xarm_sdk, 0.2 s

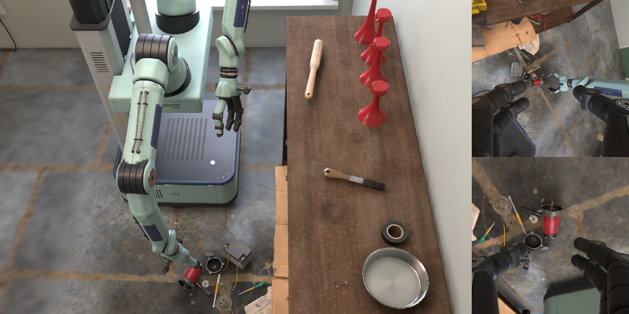R 84 -585 227, 8 19 -98, -91 41 0, 71, tips 0 -48 177, 15 46 178, -15 46 178. L 271 -304 715, -6 -61 -79, -37 -72 59, 72, tips 0 48 177, 15 -47 178, -15 -47 178. Camera 428 -1409 2081, -7 58 -81, 100 5 -5
right.set_servo_cartesian([84.1, -585.4, 227.5, -179.9, 11.8, -114.0])
right.set_gripper_position(398)
right.move_thumb(0.0, -47.7, 176.6)
right.move_index(15.2, 46.2, 178.0)
right.move_middle(-15.2, 45.9, 177.8)
left.set_servo_cartesian([271.2, -303.7, 714.9, 143.4, -10.5, -19.2])
left.set_gripper_position(401)
left.move_thumb(0.0, 47.9, 176.7)
left.move_index(15.2, -46.6, 178.0)
left.move_middle(-15.2, -46.6, 178.0)

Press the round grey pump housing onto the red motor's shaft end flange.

right.set_servo_cartesian([83.8, -585.5, 227.1, -179.9, 11.9, -114.0])
right.set_gripper_position(399)
right.move_thumb(0.0, -48.0, 176.6)
right.move_index(15.2, 46.2, 177.8)
right.move_middle(-15.2, 45.7, 178.0)
left.set_servo_cartesian([271.2, -303.9, 713.8, 143.4, -10.5, -19.2])
left.set_gripper_position(402)
left.move_thumb(0.0, 48.4, 176.9)
left.move_index(15.2, -47.5, 178.1)
left.move_middle(-15.2, -47.4, 178.1)
